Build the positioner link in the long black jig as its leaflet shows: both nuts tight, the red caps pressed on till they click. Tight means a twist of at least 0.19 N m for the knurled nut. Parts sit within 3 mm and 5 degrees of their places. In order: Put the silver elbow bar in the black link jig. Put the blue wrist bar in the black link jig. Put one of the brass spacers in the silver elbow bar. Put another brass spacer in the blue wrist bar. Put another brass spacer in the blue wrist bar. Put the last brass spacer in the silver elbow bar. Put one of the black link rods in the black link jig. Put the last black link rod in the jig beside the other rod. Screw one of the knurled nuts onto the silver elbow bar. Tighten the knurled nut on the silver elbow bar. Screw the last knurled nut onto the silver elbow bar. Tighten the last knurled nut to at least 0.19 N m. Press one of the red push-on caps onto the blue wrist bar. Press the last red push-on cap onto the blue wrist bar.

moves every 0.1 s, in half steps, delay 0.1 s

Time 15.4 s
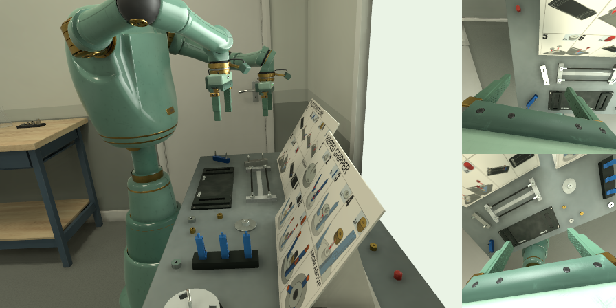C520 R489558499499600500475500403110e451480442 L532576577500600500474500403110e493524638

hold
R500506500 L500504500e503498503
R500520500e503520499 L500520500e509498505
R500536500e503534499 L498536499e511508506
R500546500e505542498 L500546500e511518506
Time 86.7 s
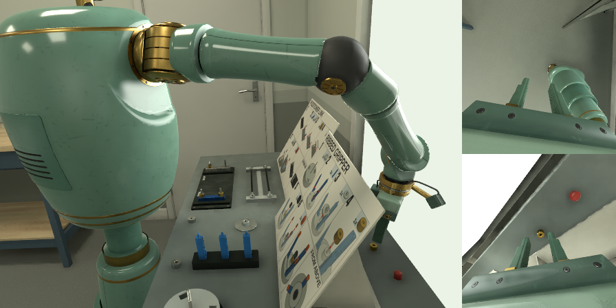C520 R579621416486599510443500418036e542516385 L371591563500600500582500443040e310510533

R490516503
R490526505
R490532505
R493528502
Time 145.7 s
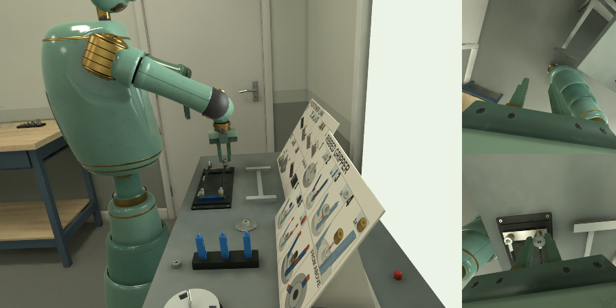C520 R484617556500600500600500503023e483545485 L439591646500600500526500403040e373510663

hold
hold
R500502500500454500515
R500502500500408500510
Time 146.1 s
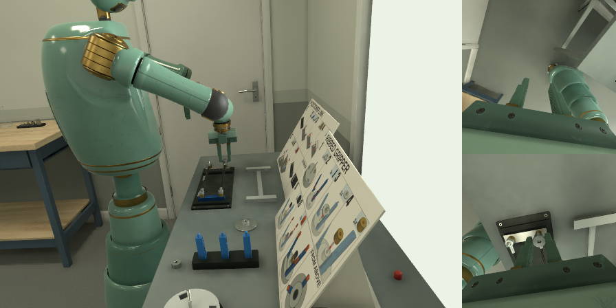C520 R484617556500600500600500504023e483546485 L439591646500600500526500403040e373510663

R500502500500390500500
R499498502500390500500
R499498502500392500500
R500498500500392500500
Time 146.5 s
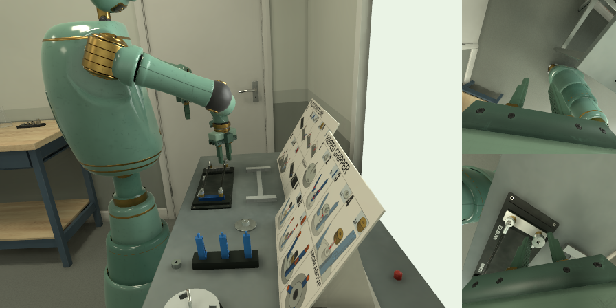C520 R484618556500600500565500576033e486541487 L439591646500600500526500403040e373510663

R500496500500390500500
R500496500500390500500
R500496500500392500500
R500496500500392500500
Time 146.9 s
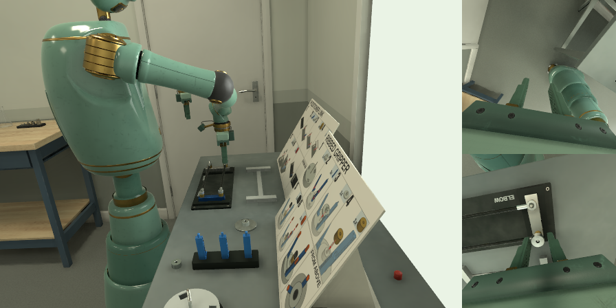C520 R484617556500600500488500599033e488534489 L439591646500600500526500403040e373510663

R500498500500392500500
R500498500500392500500
R500498500500392500500
R498500499500390500500
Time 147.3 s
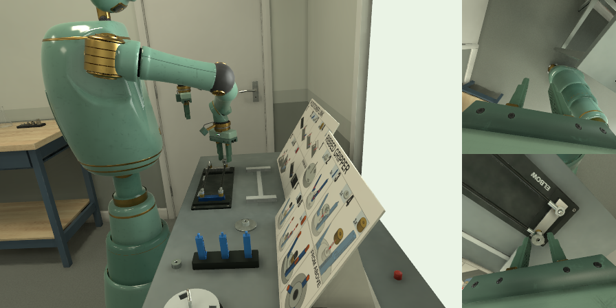C520 R484617556500600500419500558033e489529491 L439591646500600500526500403040e373510663

R500500500500390500500
R500498500500392500500
R500498500500392500500
R499498502500392500500
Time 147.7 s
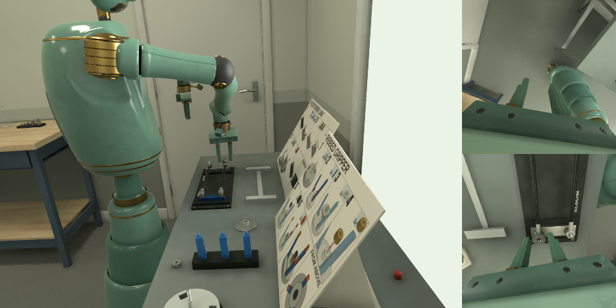C520 R484617556500600500402500478033e489524494 L439591646500600500526500403040e373510663

R500498500500392500500
R498500499500392500500
R498500499500390500500
R500498500500390500500
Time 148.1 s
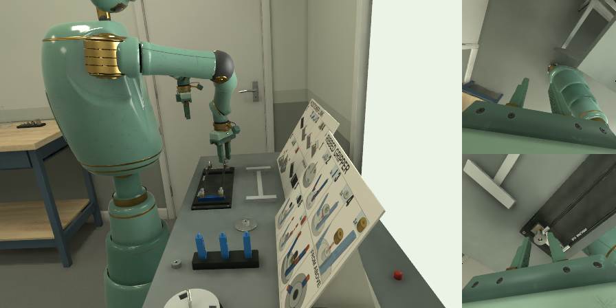C520 R484617556500600500450500413033e489520497 L439591646500600500526500403040e373510663

R500498500500392500500
R500500500500392500500
R500498500500392500500
R500498500501406498466
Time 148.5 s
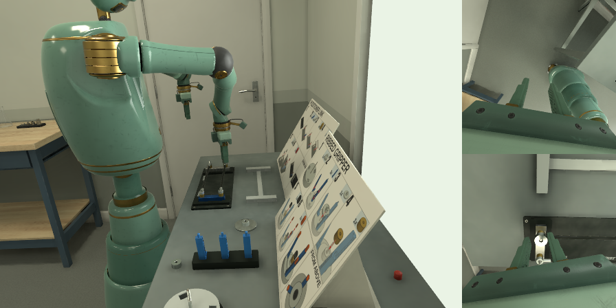C520 R484617556500600500531500405033e489517499 L439591646500600500526500403040e373510663

R498500499500484500500
R498500499500566500500
R497502501500602500500
R497502501501610503500
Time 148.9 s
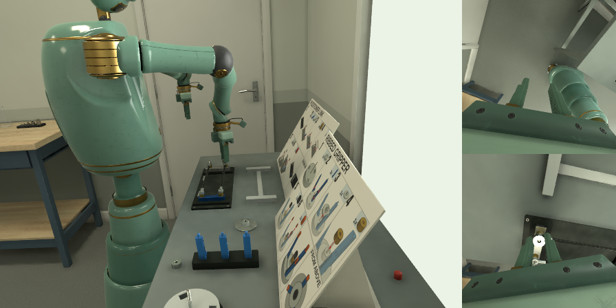C520 R485617556501600500525500403022e489517499 L439591646500600500526500403040e373510663

R497502501501612503500
R497502501502612501500
R497502503502610501500
R497502503502610501500
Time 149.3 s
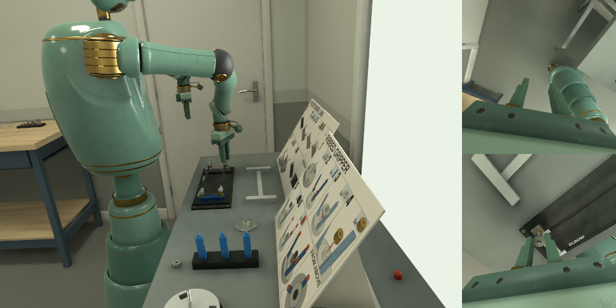C520 R485617555501600499445500416022e489519498 L439591646500600500526500403040e373510663

R497502503502610501500
R499502504502610501500
R499502502502610501500
R499502502502612501500
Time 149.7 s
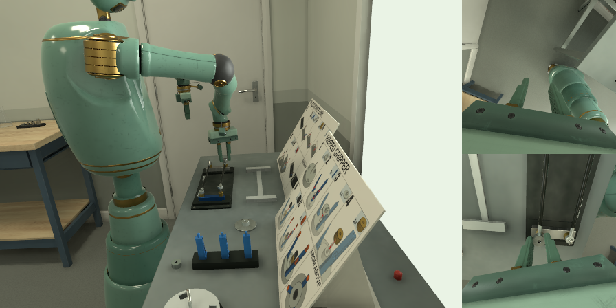C520 R484617556500600499401500484022e489523496 L439591646500600500526500403040e373510663

R500504500502612501500
R500504500502610501500
R500504500502610501500
R497504501502610501500
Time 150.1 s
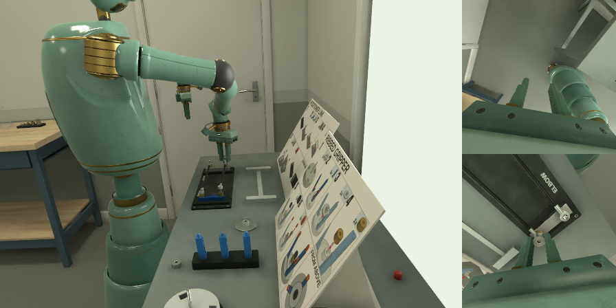C520 R484617556500600499422501562022e489527493 L439591646500600500526500403040e373510663

R497504501502610501500
R499504502502612501500
R499504502502612501500
R500504500502610501500
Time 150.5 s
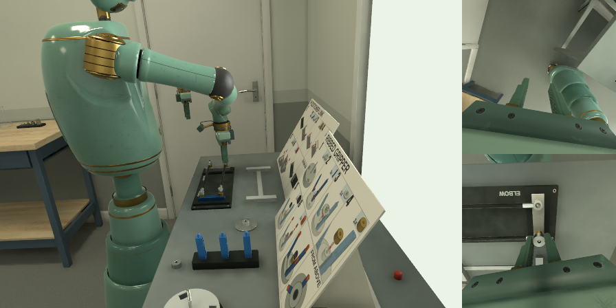C520 R484617556501600499494501600022e488532490 L439591646500600500526500403040e373510663

R500504500502610501500
R500504500502610501500
R500504500502610501500
R500504500502612501500
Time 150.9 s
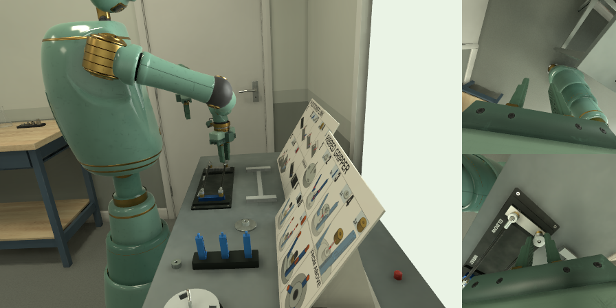C520 R484617556501600500569500572022e487538488 L439591646500600500526500403040e373510663

R500504500500612500500
R500500500500472500500
hold
hold
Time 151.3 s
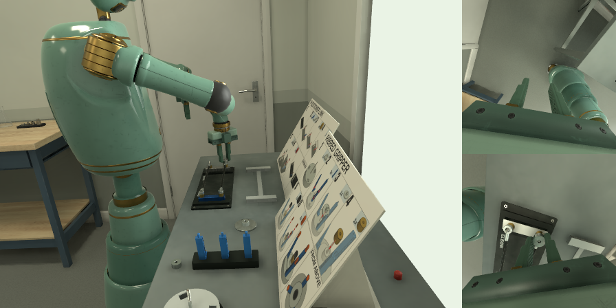C520 R484617556500600500583500556022e485541486 L439591646500600500526500403040e373510663

R500500500500498500500
hold
R500500500500502500500
R500500500500512500500
R501500498500520500500
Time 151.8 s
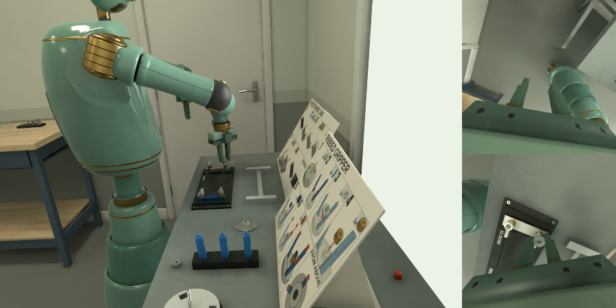C520 R484617556500600500582500557022e486540487 L439591646500600500526500403040e373510663

R501500498500524500500
R500500500500526500500
R500500500500528500500
R500500500500524500500
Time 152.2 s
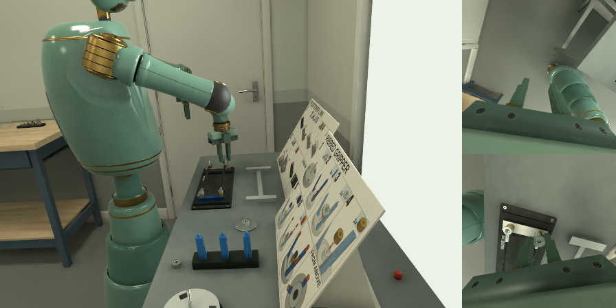C520 R484617556500600500591500542022e485541486 L439591646500600500526500403040e373510663

R500500500500514500500
hold
hold
R500500500500502500520
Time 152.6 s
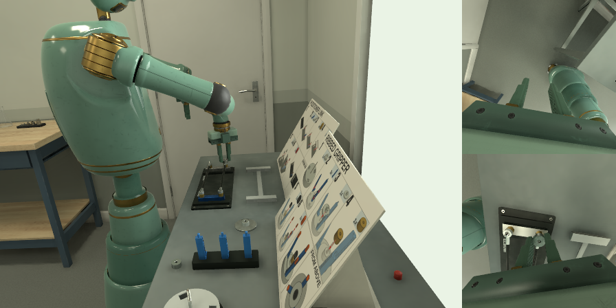C520 R484617556500600500594500535022e485542486 L439591646500600500526500403040e373510663

hold
hold
R498498499
hold
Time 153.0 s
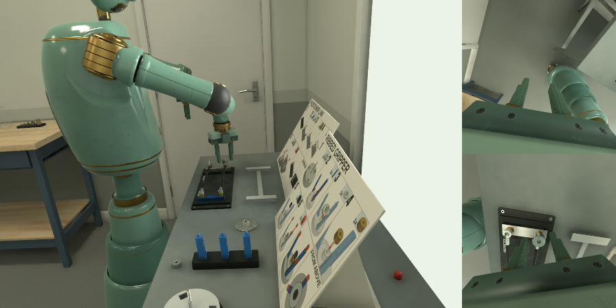C520 R484617556500600500594500534042e485542486 L439591646500600500526500403040e373510663

hold
R500488496
R498474489500496500500
R494460470500488500500
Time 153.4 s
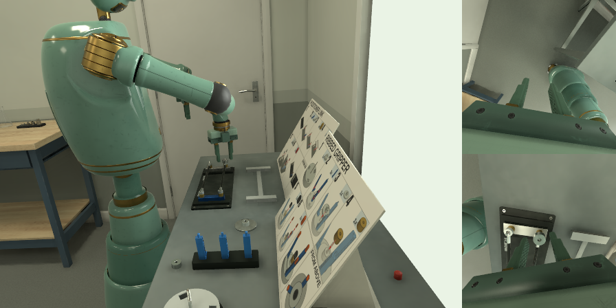C520 R484615555500600500594500534042e485542486 L439591646500600500526500403040e373510663

R490452447500482500500
R485458420500474500500
R480470399500468500500
R478486383499466502500
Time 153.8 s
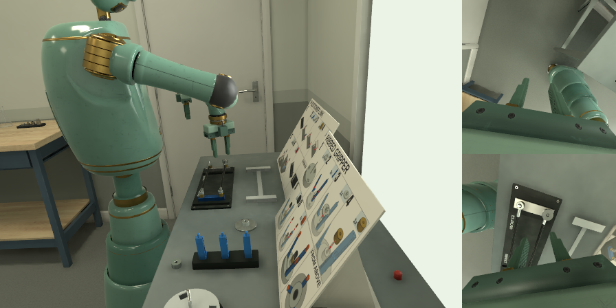C520 R481606541501600500587499549042e490535474 L439591646500600500526500403040e373510663

R476496376497464501500
R474500375497464501500
R474500375497464501500
R475502373497464501500e470464386
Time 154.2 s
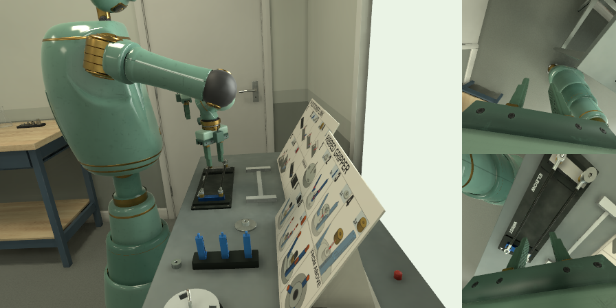C520 R476605515501600500571499570042e489530450 L439591646500600500526500403040e373510663

R475502373497464501500e459462388
R475500373497464501500e443464385
R475500373498464499500e428462385
R473502372498464499500e411462390
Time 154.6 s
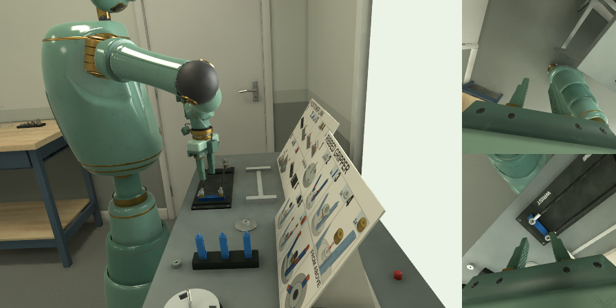C520 R471605488501600500549499587042e480522424 L439591646500600500526500403040e373510663

R472500374499464502500
R474500375499464502500
R474500375497464501500
R474500375497464501500
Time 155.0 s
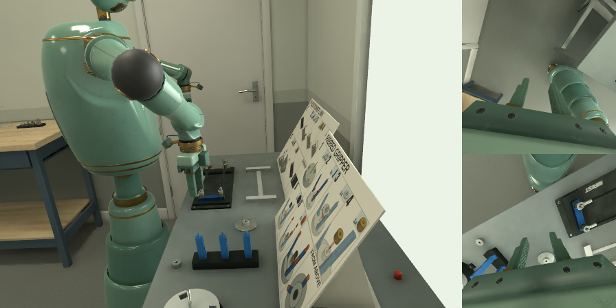C520 R465605460500600501524499597042e455514401 L439591646500600500526500403040e373510663

R474500375498464499500e360462458 Le499500502
R474502375498464499500
R476506376497464501500
R478520389497466501500
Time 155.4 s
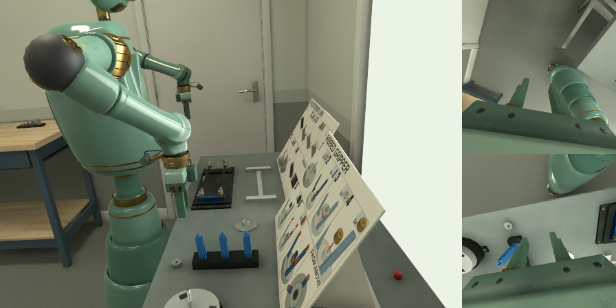C520 R459606433500600501497499600042e425506391 L439591646500600500526500403040e373510663

R481538403498470499500
R486552429498476499500
R491558456500482500500
R495546479500490500500
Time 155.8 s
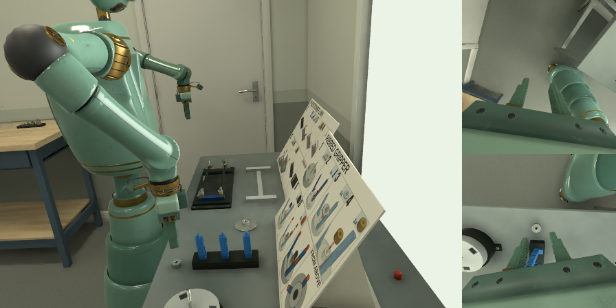C520 R456615415500600500476500597042e418502391 L439591646500600500526500403040e373510663

R498530493
R500514500
hold
hold
